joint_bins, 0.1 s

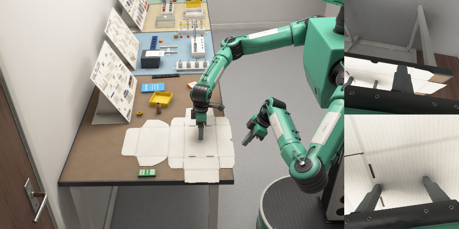R joints 77 7 -92 73 77 -82 67, 628 54 15, 2 0 -100, 0 100 0, 90. L joints 56 51 -84 140 30 -91 86, 439 184 48, 50 0 -86, 0 100 0, 0. Torso joints 690. Base. Camera 657 1409 1075, 6 -81 -58, -100 -4 -5

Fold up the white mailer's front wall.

128 127 128 126 128 128 127 209 128 128 128 127 128 129 128 3 128 128 128 128
